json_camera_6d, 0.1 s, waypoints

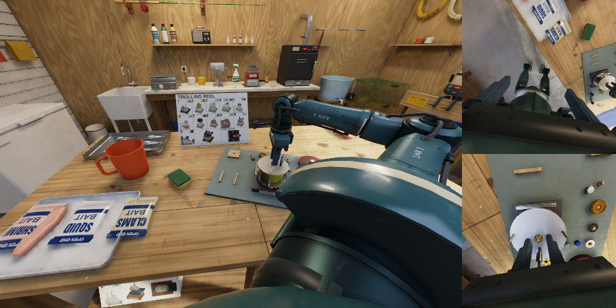R 167 20 593, 0 82 57, 8 -56 82, 29. L -251 -83 83, 0 82 57, 68 -42 60, 110. Base. Head -47 35. Camera 492, 0 -82 -57
{"right": {"position": [0.167, 0.020, 0.593], "rotation": [-0.997, -0.045, 0.062, 0.077, -0.565, 0.822], "gripper": 0.029}, "left": {"position": [-0.251, -0.083, 0.083], "rotation": [-0.736, -0.388, 0.555, 0.677, -0.422, 0.603], "gripper": 0.110}, "base": [0.000, 0.000, 0.000], "head": [-0.828, 0.609]}

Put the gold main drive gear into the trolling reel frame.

{"right": {"position": [0.166, -0.030, 0.607], "rotation": [-0.997, -0.047, 0.062, 0.078, -0.563, 0.823], "gripper": 0.056}, "left": {"position": [-0.251, -0.083, 0.083], "rotation": [-0.736, -0.388, 0.555, 0.677, -0.422, 0.603], "gripper": 0.110}, "base": [0.000, 0.000, 0.000], "head": [-0.822, 0.608]}
